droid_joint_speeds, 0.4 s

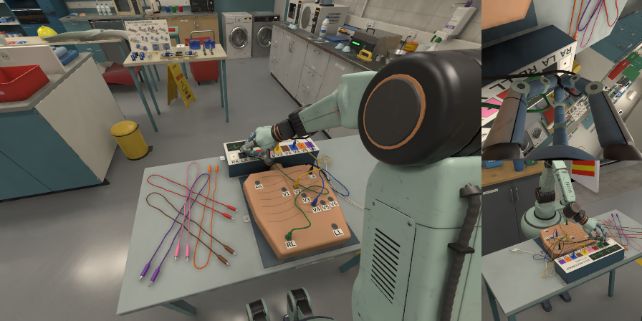R joints 11 16 104 67 47 -109, 554 59 125, 44 57 -69, 43 54 72, 10, tips 0 -18 146, 11 1 146, -10 1 145. Torso joints 186. Base. Head -13 46. Camera 56 192 587, 68 -16 -72, -22 -97 0

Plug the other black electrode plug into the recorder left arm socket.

[-0.02, 0.04, -0.04, 0.01, -0.02, 0.00, 1.00, 0.000, 0.000, 0.000, 0.000, 0.000, 0.000, 0.000, 0.000, 0.000, 0.000, 0.000, 0.000, 0.000, 0.00, 0.00]
